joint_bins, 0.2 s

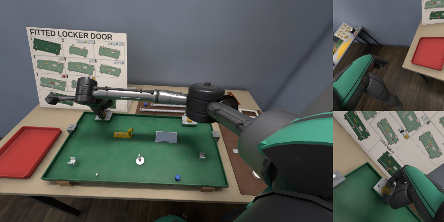R joints 73 18 -77 82 32 -83 78, 596 -21 64, 1 0 -100, 97 -26 0, 7, tips 15 31 124, 17 64 125, 6 44 65, -9 41 58, -21 39 53. L joints 70 106 -49 131 78 -73 51, 399 399 260, 1 -1 -100, -94 -34 -1, 96, tips 15 12 123, 21 -106 124, 4 -106 125, -13 -107 122, -28 -104 102. Torso joints 266. Base. Head -30 40. Camera 118 -42 498, 60 -38 -70, -49 -87 5

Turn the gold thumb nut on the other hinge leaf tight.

127 117 130 117 121 110 151 0 128 128 128 128 128 128 128 129 127 128 129 127 128 129 127 128 128 128 128 128 128 128 255 128 128 128 128 128 128 128 128 128 128 128 128 128 128 128 128 128 128 128 128 128
